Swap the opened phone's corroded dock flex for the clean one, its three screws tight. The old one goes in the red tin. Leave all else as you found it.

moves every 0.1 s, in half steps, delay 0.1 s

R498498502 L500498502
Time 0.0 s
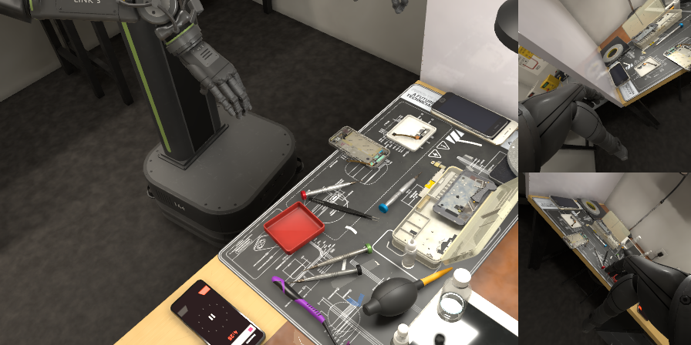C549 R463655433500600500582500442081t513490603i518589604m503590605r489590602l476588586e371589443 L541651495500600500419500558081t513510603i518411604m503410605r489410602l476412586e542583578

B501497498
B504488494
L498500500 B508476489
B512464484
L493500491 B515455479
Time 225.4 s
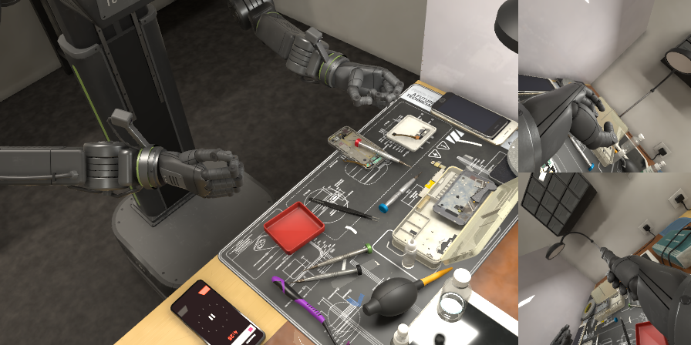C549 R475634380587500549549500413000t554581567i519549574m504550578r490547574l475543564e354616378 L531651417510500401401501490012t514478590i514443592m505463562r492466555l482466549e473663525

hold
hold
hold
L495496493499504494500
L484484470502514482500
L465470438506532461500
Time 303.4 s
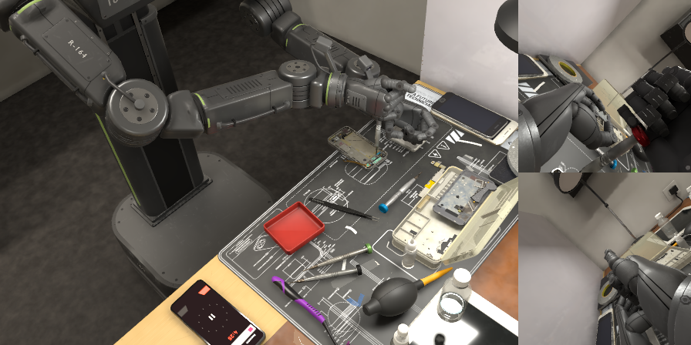C549 R546651428594504535535501406000t545584565i519539547m504537544r490535539l476538553e431635406 L544670412481500402402499519012t514478590i514443592m505463563r492466555l482468550e481662515

hold
R496496500
R496492500
hold
R498494500
hold
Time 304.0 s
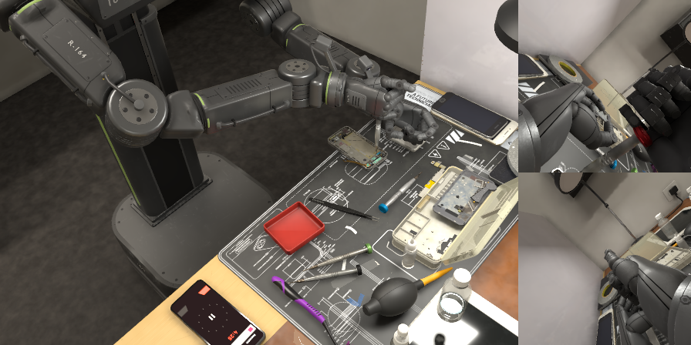C549 R546650428594504535535501406000t545584565i519539547m504537544r490535539l476538553e431635406 L544670412481500402402499519012t514478590i514443592m505463563r492466555l482468550e481662515

hold
hold
hold
hold
hold
R498500500
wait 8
R496500500
R496502500
hold
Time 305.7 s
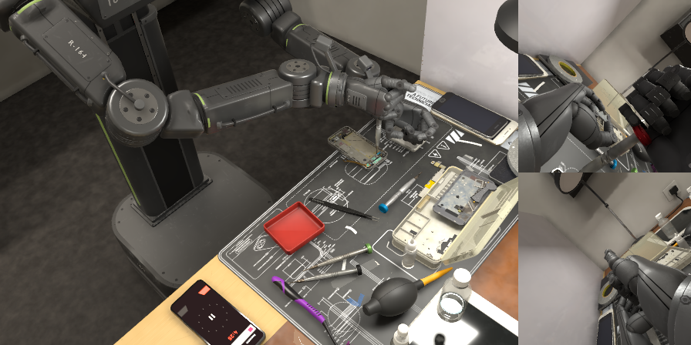C549 R546650428594504535535501406000t545584565i519539547m504537544r490535539l476538553e431635406 L544670412481500402402499519012t514478590i514443592m505463563r492466555l482468550e481662515

hold
hold
hold
hold
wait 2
R498496500
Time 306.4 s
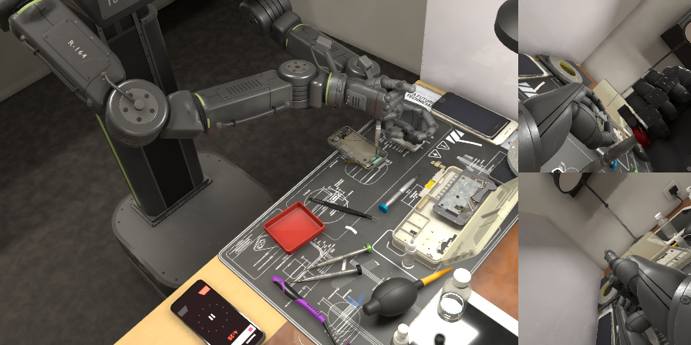C549 R546651428594504535535501406000t545584565i519539547m504537544r490535539l476538553e431636406 L544670412481500402402499519012t514478590i514443592m505463563r492466555l482468550e481662515

R498494500
hold
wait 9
R498500500
hold
hold
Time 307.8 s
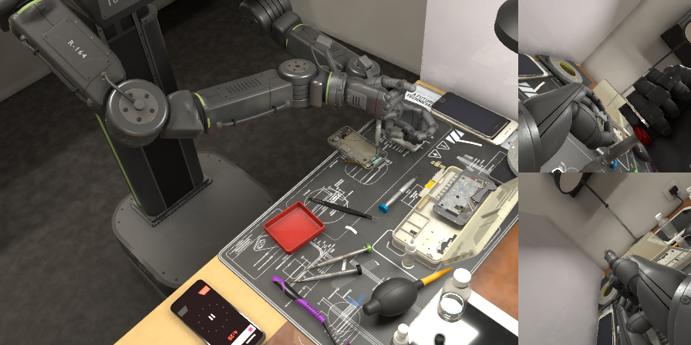C549 R546650428594504535535501406000t545584565i519539547m504537544r490535539l476538553e431635406 L544670412481500402402499519012t514478590i514443592m505463563r492466555l482468550e481662515

hold
hold
hold
hold
R496500498
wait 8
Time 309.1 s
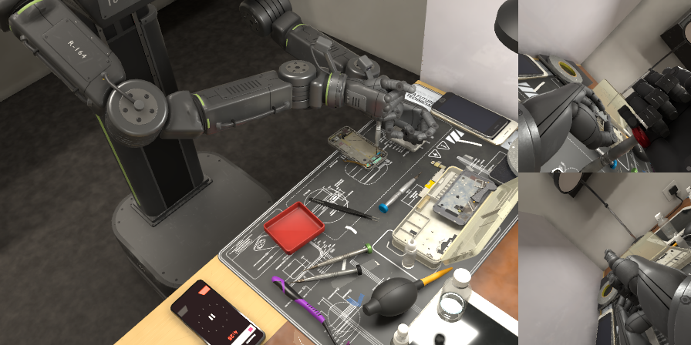C549 R546651427594504535535501406000t545584565i519539547m504537544r490535539l476538553e431636406 L544670412481500402402499519012t514478590i514443592m505463563r492466555l482468550e481662515

L502496520
L507496540500502500500
L508496549500516500500
L503498546500532500500e539484538
L488498536498542500500e546480531
L473498527498546500500e543480525
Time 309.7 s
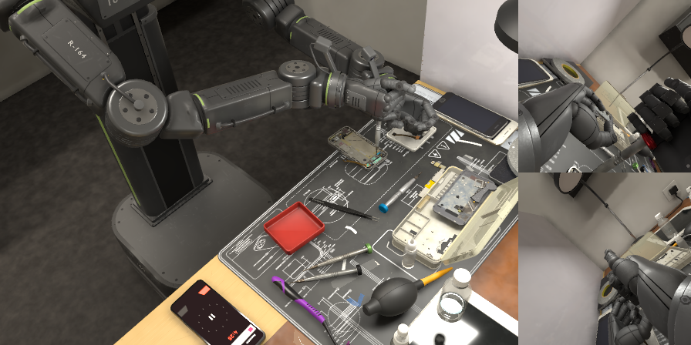C549 R546650427594504535535501406000t545584565i519539547m504537544r490535539l476538553e431636406 L545669419474500404404499526012t514478590i514443592m505463563r492466555l482468550e484661521

L458498523500548498500e537484520
L452498520500548498500
L453498509500550498500
L459498497500548500500
L468498486500538500500
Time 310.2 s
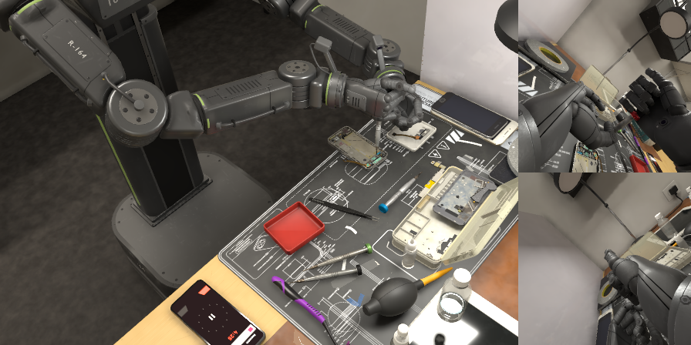C549 R546651427594504535535501406000t545584565i519539547m504537544r490535539l476538553e431636406 L537669424443500418418500557012t514478590i514443592m505463563r492466555l482468550e492657526

R498500500 L476498483502526500500
L480498484
L486498487
L491498493500502500500
hold
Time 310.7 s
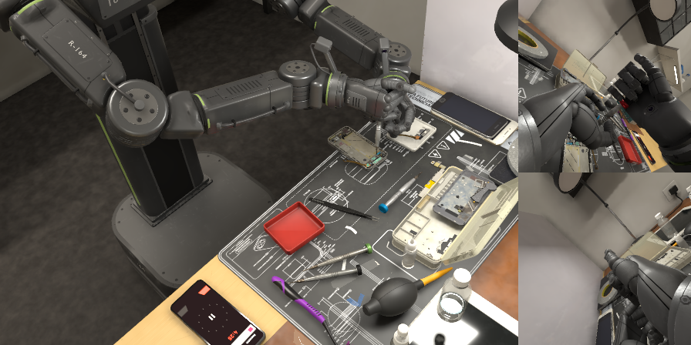C549 R546651427594504535535501406000t545584565i519539547m504537544r490535539l476538553e431636406 L531669422429500430430499571012t514478590i514443592m505463563r492466555l482468550e496655522

hold
hold
Lt500495500i500505500
hold
Li500505500
Li501505500
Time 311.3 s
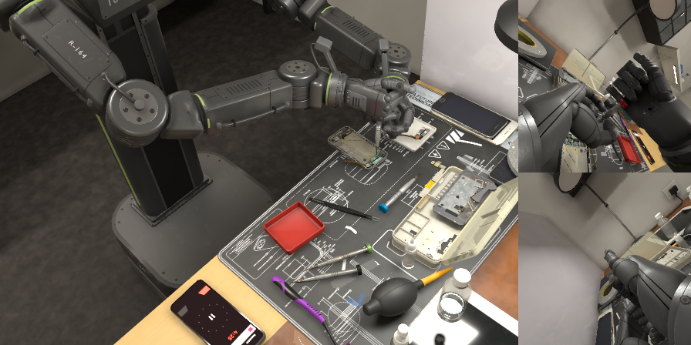C549 R546651427594504535535501406000t545584565i519539547m504537544r490535539l476538553e431636406 L531669421428500430430499572007t514475590i515446592m505463563r492466555l482468550e496655521

Li501505500
Lt501499500i501505500
Lt500498500i500505500
Lt500497500
Lt500496500i500500499
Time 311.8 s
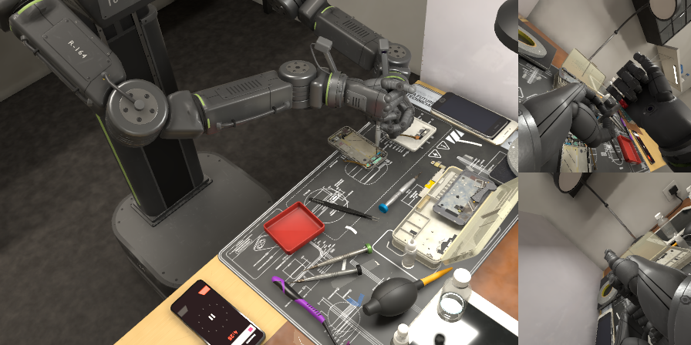C549 R546651427594504535535501406000t545584565i519539547m504537544r490535539l476538553e431636406 L531669421428500430430499572001t515472590i515453593m505463563r492466555l482468550e496655521

Lt500501500i500502499
Lt501499499i501504498m500500499
Lt500496497i501507497m500500497r500500498l501499498
Lt501493497i502508496
Lm500500497r500500497
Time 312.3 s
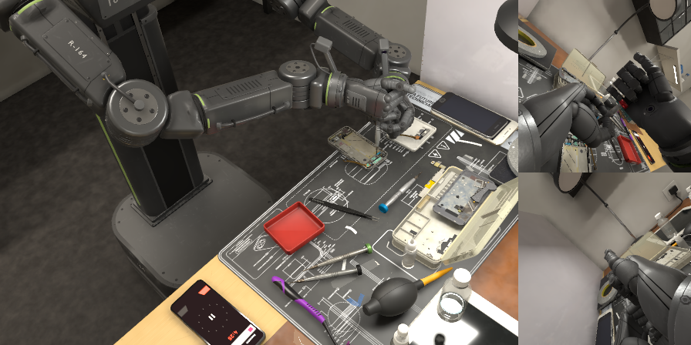C549 R546651427594504535535501406000t545584565i519539547m504537544r490535539l476537553e431636406 L531669421428500430430499572000t515471590i516454592m505463561r492466555l482467549e496655521

Lm500500497l501500498
Li500507496r500500498
Lm500500497r500500498l500500498
L496500498r500500498l500500498
hold
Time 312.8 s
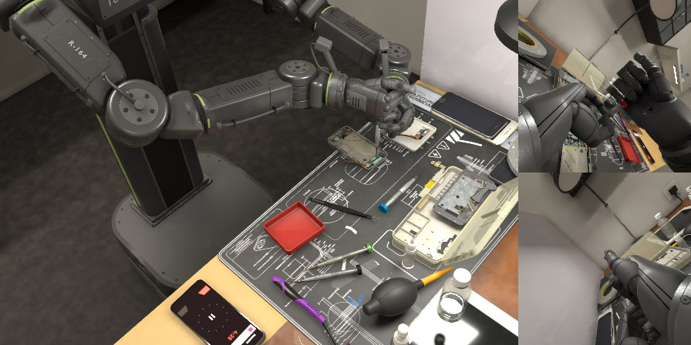C549 R546651427594504535535501406000t545584565i519539547m504537544r490535539l476537553e431636406 L531669421428500430430499572000t515470590i516454592m505463557r492466552l483467546e496655521

Lm500500498r500500498l500500498
hold
hold
Lm500499498r500499498l500499499
hold
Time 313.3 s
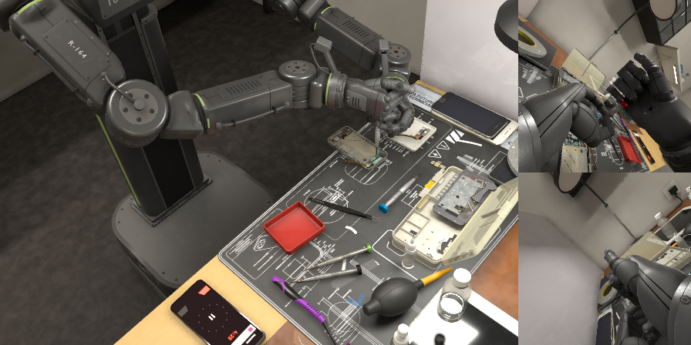C549 R546651427594504535535501406000t545584565i519539547m504537544r490535539l476537553e431636406 L531670421428500430430499572000t515470590i516455592m505463554r492466549l482467544e496655521

L496500500
hold
hold
L496502498
hold
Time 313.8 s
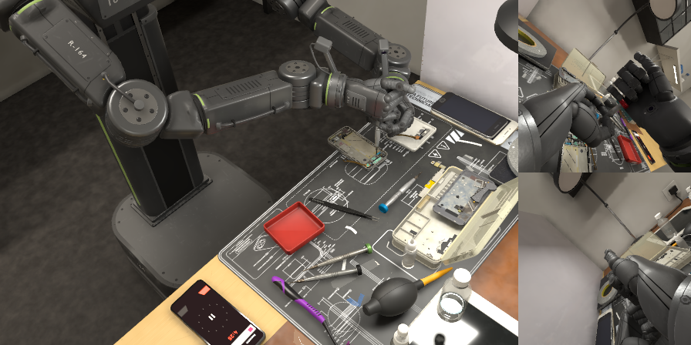C549 R546651427594504535535501406000t545584565i519539547m504537544r490535539l476537553e431636406 L531670421428500430430499572000t515470590i516455592m505462553r492465548l482466543e496655521

hold
R498498500
hold
hold
hold
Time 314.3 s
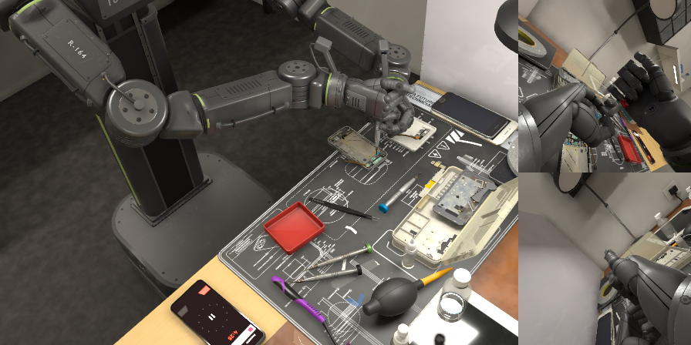C549 R546651427594504535535501406000t545584565i519539547m504537544r490535539l476537553e431636406 L531670421428500430430499572000t515470590i516455592m505462553r492465548l482466543e496655521

hold
L496500500500486500500
Rl500500499 L496500500500472500500
L494500501500462500500
L494500501500456500500
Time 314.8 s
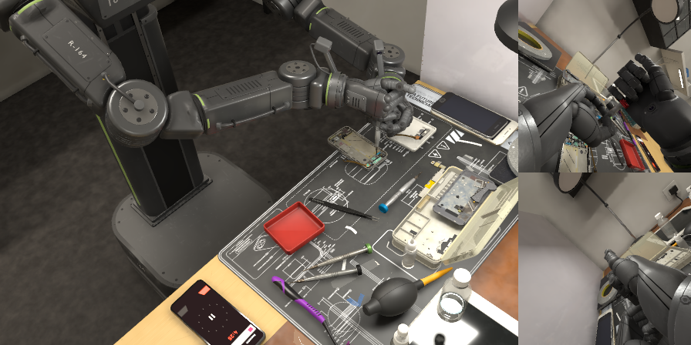C549 R546651427594504535535501406000t545584565i519539547m504537544r490535539l476537553e431636406 L531670421435500424424499565000t516470590i516455592m505462553r492465548l482466543e494656522

L496500500500456500500
L496500500500456500500
L496500500500456500500
L496500500498454500500
L496500500498454500500
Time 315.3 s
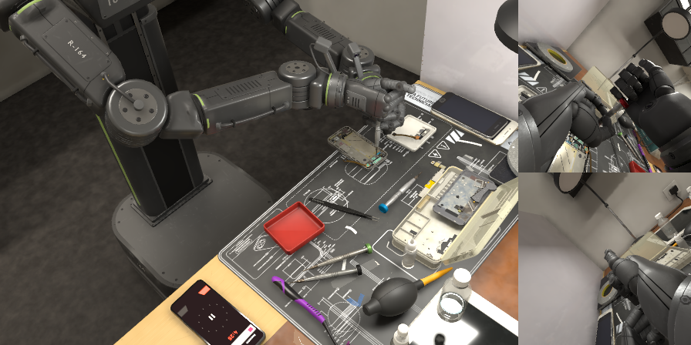C549 R546651427594504535535501406000t545584565i519539547m504537544r490535539l476537553e431636406 L532670421462501407407499538000t515470590i516455592m505462553r492465548l482466543e482661527

L496500500500454500500
L496500500500456500500
L496500500500456500500
L496500500498456500500
L496500500500456500500
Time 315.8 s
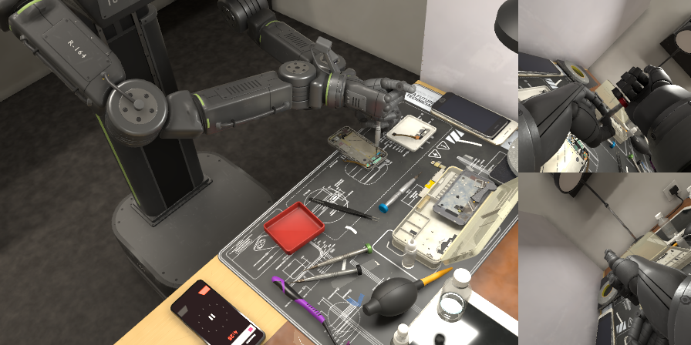C549 R546651428594504535535501406000t545584565i519539547m504537544r490535539l476537553e431636406 L533670421493500400400500507000t516470590i516455591m505462553r492465548l482466543e468664525

L496500500500468500500
hold
L500500500
L500498500
hold
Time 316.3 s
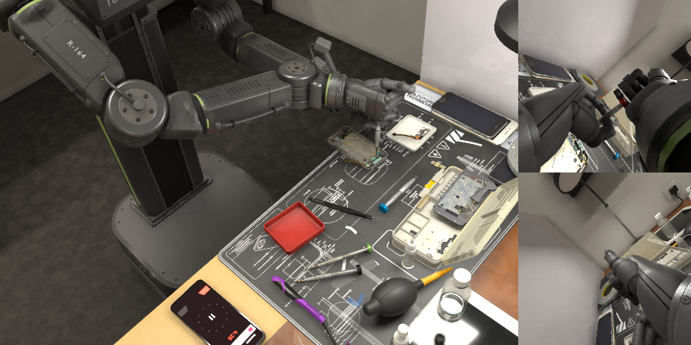C549 R546651427594504535535501406000t545584565i519539547m504537544r490535539l476537553e431636406 L533670421510500401401500490000t516470590i516455592m505462553r492465548l482466543e453665514

hold
hold
hold
hold
hold
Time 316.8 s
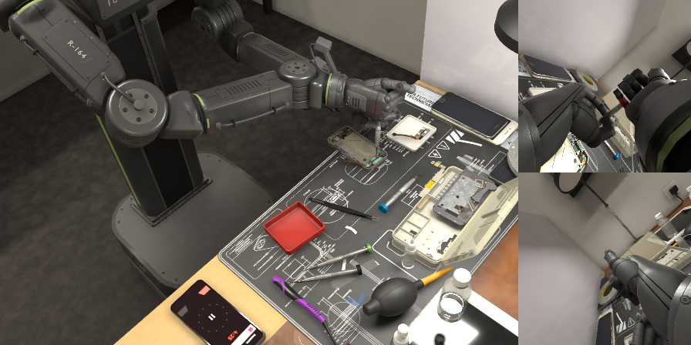C549 R546651427594504535535501406000t545584565i519539547m504537544r490535539l476537553e431636406 L533670421511500401401500489000t515470590i516455592m505462553r492465548l482466543e453665515

hold
Lt499495498i501506497r500499500l500499500
Lt500498499i501503499
Lt500501500i500499500r500501500l500501500
Lr500501500l500501500
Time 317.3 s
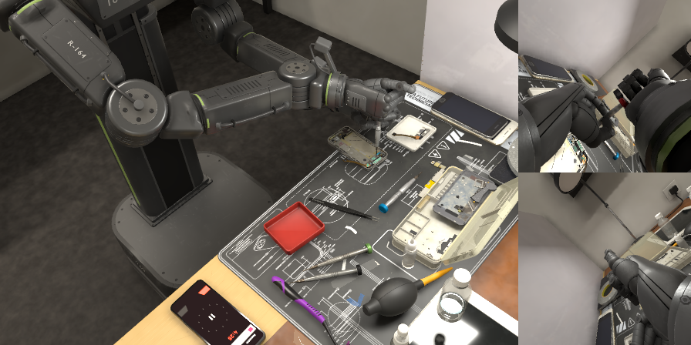C549 R546651427594504535535501406000t545584565i519539547m504537544r490535539l476537553e431636406 L533670421511500401401500489000t515471590i516455592m505462553r492465548l482465543e453665515

Lt500502500i499498500
Lt500502500i499498500
Lt500505500i499495499
Lt499509501i499490499m500501504r500501502l500500501
Lt499507501i499491500m500502506r500501505l501501504
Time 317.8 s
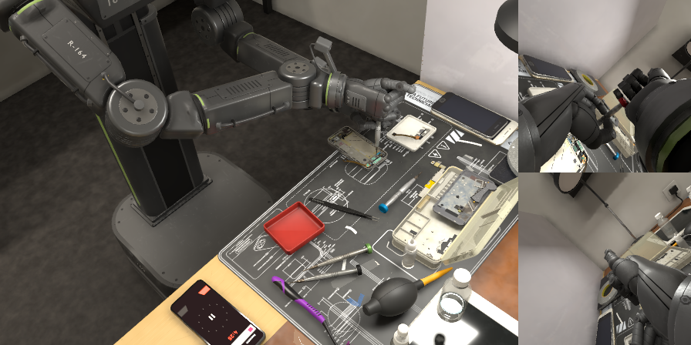C549 R546651427594504535535501406000t545584565i519539547m504537544r490535539l476537553e431636406 L533670421511500401401500489006t515475590i515451591m505462553r492466548l482466543e453665514

Lt499502500m500501507r500500504
Lm500500505r500500503
Lm500499504r500500502
Lt500499500l500500501
L500496500500512500500r500500502l500500501
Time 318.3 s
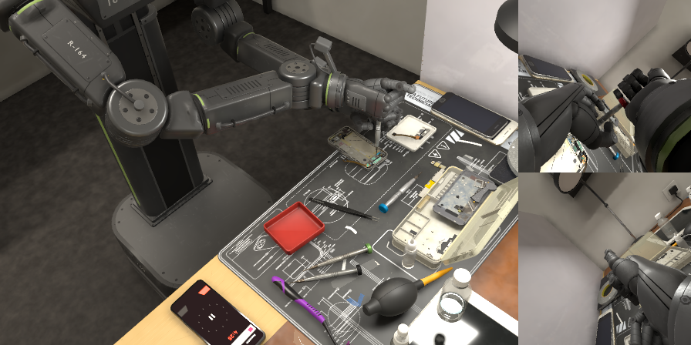C549 R546651427594504535535501406000t545584565i519539547m504537544r490535539l476537553e431636406 L533670421511500401401500489013t514478590i514443592m505463562r492467553l482467547e453665514

L500496502500526500500l500500501
L500498502500538500500r500500502l500500501
L500500504500542500500l500500501
L500500502500544500500l500500501
L500498500500544500500l500500501
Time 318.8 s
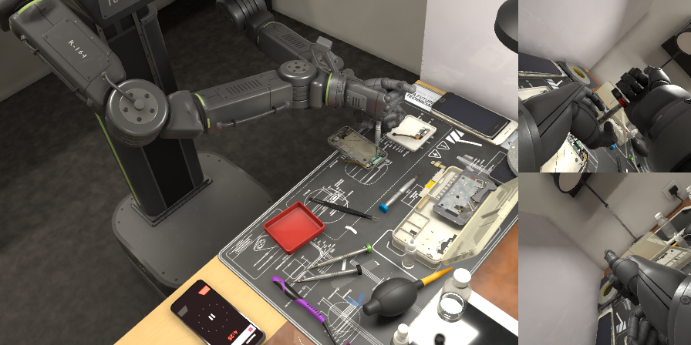C549 R546651428594504535535501406000t545584565i519539547m504537544r490535539l476537553e431636406 L533669421490500401401499510012t514478591i514443592m505463562r492467555l482467549e467664524

L500498500502544500500l500500501
L500498500500544500500
L500498500500544500500
L500498500500544498500
L500498500502544498500
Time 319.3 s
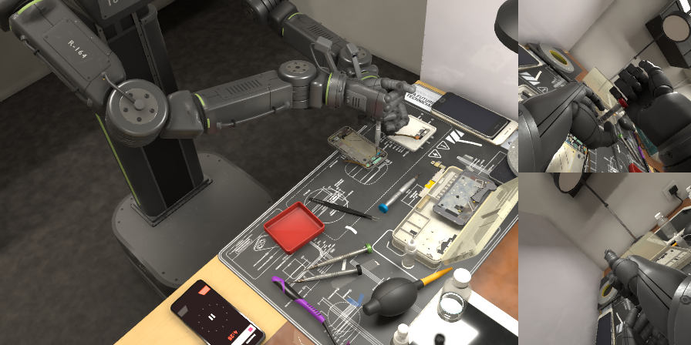C549 R546651428594504535535501406000t545584565i519539547m504537544r490535539l476537553e431636406 L532669421458499409409499542012t514478591i514443592m505463562r492467555l482467550e480661526

L500498500502544500500
L500498500500544500500
L498498500500544500500
L498498500500532498500
hold
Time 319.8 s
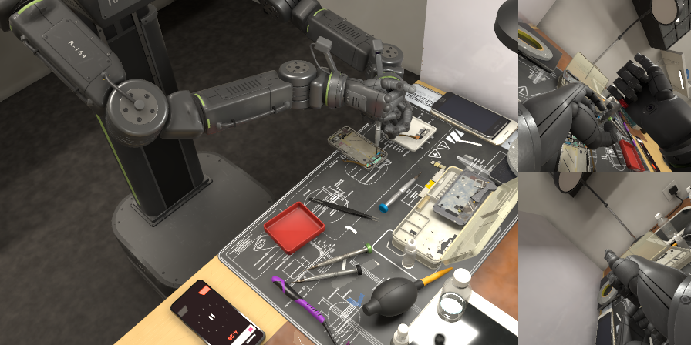C549 R546651427594504535535501406000t545584565i519539547m504537544r490535539l476537553e431636406 L531669421432499427427500568012t514478590i514443592m505463562r492467555l482467550e492657522

hold
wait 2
Lt500499500i500502500
Lt500495500i500505500
hold
Li500505500
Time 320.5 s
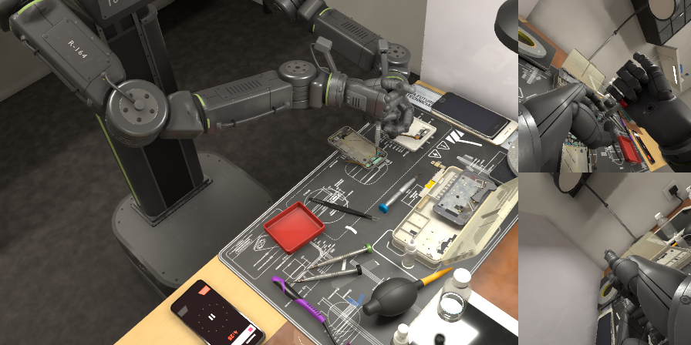C549 R546651427594504535535501406000t545584565i519539547m504537544r490535539l476537553e431636406 L531669421428500430430500572011t514477591i514444592m505463562r492467555l482467550e495656520

Li500505500
Lt500499500i501505500
Lt500499500i501505500
Lt500498500i501505500
Lt500497500i500503500
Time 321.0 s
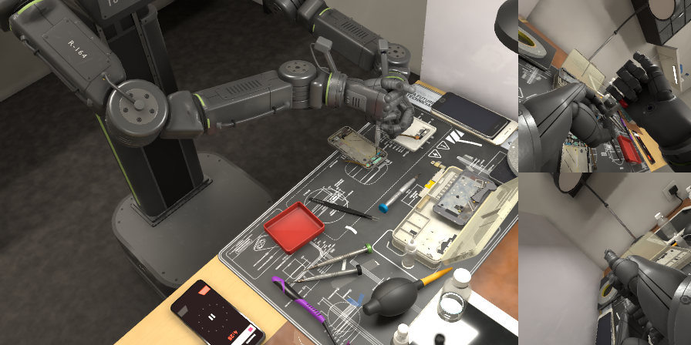C549 R546651427594504535535501406000t545584565i519539547m504537544r490535539l476537553e431636406 L531669421428500430430500572003t514473591i515452592m506463562r492467555l482467550e495656520

Lt500496500i500500499
Lt500500499i500502499
Lt501498498i501505497
Lt501496497i501508496m500500497r500500498l500500498
Lt501494497i502508496l501500498
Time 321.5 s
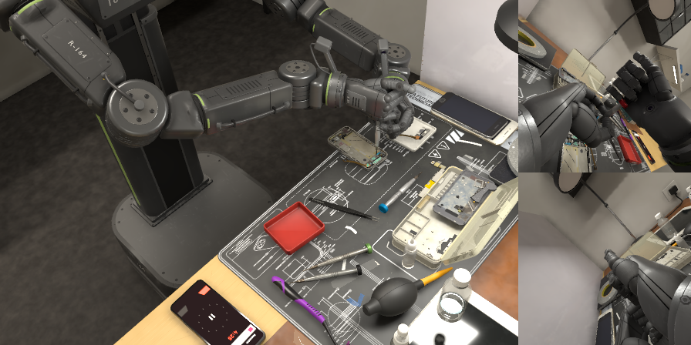C549 R546651427594504535535501406000t545584565i519539547m504537544r490535539l476537553e431636406 L531669421428500430430500572000t514471590i516453592m506463562r492467555l482467550e495656520

L498498500r500500497
Lm500500497l501499498
Lr500500498
Lm500500497r500500498l500500498
Lm500500497r500500498l500500498
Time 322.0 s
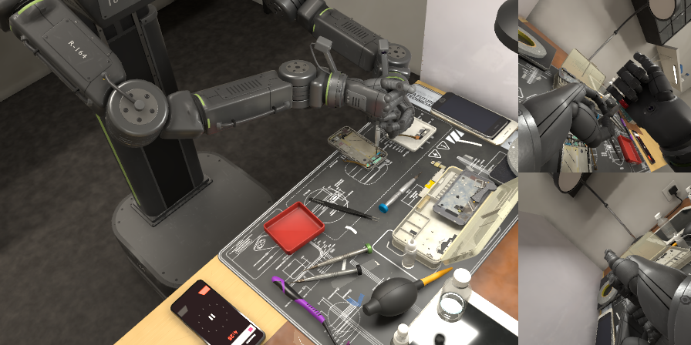C549 R546651428594504535535501406000t545584565i519539547m504537544r490535539l476537553e431636406 L531670421428500430430500572000t515470590i518455592m506463558r492467552l483466547e495656520

L496500500
Lm500500498r500500498l500500498
hold
Li499507496m500499498r500499498l500499498
hold
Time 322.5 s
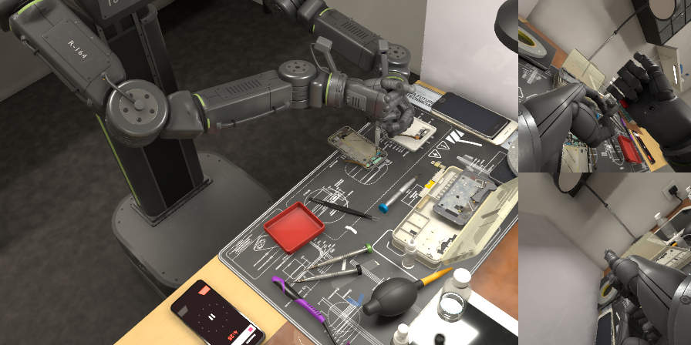C549 R546651428594504535535501406000t545584565i519539547m504537544r490535539l476537553e431636406 L531670421428500430430500572000t515470590i518455592m506463554r492467550l482466544e495656520

hold
hold
Lr499499499l500499500
L496500498
L496502498
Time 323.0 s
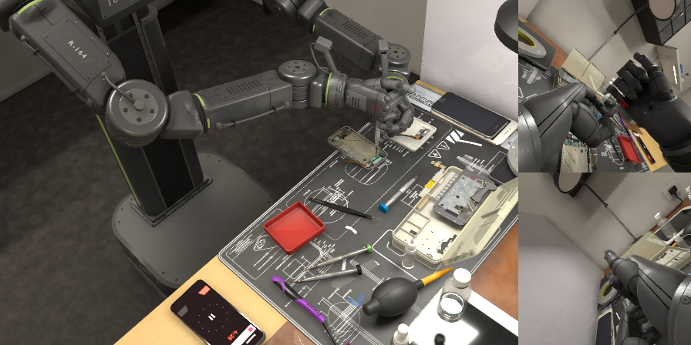C549 R546651427594504535535501406000t545584565i519539547m504537544r490535539l476537553e431636406 L531670421428500430430500572000t515470590i516455592m506462553r492466548l482465543e495656520

hold
hold
hold
L496500500500486500500e489506513
L496500500500472500500
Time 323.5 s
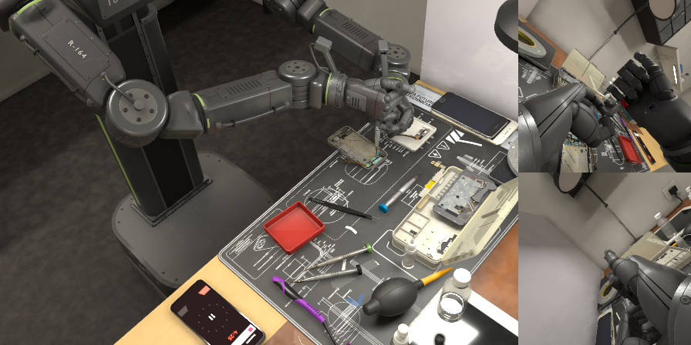C549 R546651427594504535535501406000t545584565i519539547m504537544r490535539l476537553e431636406 L531670421428500430430500572000t515470590i516455591m506462553r491465548l482465543e495656520

L496500500500462500500
L496500502500456500500
L496500500500456500500
L496500500500454502500
L496500500500456502500
